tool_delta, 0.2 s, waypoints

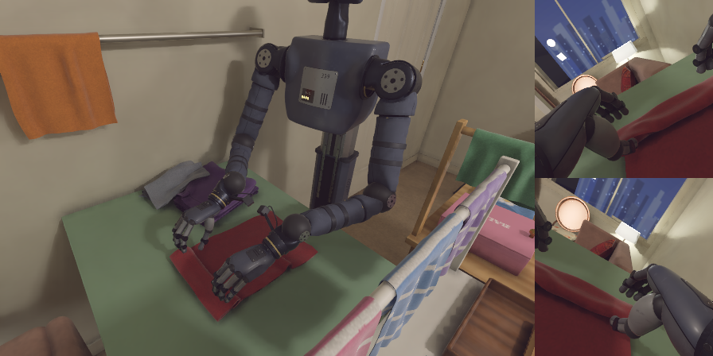R -196 589 572, -23 88 -42, -68 -46 -57, 41, tips 15 19 124, 21 75 125, 4 75 125, -13 76 122, -28 78 109. L -84 588 444, -46 88 -15, 68 46 57, 42, tips 15 -19 124, 21 -75 125, 4 -75 125, -12 -76 122, -28 -78 110. Base. Camera 1441, 1 53 85, 100 -3 0

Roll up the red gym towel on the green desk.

R502504494524500504506t500497500i500501500m500503500r500503500l500503500 L501495494476500496506t501502500i500497500m500497500r500497500l500497500 B500500500
